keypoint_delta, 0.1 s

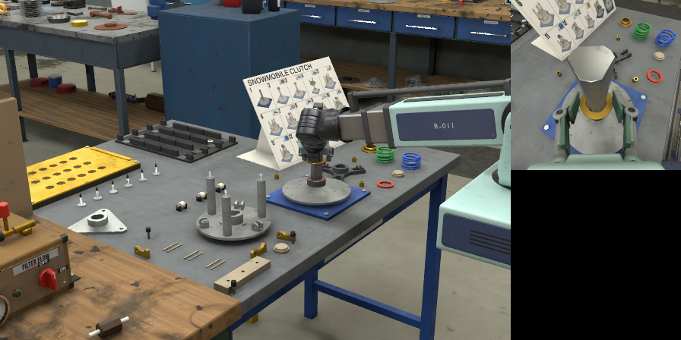R 153 669 1815, 12 62 78, 99 0 -15, 53. Base. Camera 795, -1 36 93, 100 2 0

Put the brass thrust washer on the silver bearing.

R500538500510501497489501501 B500500500
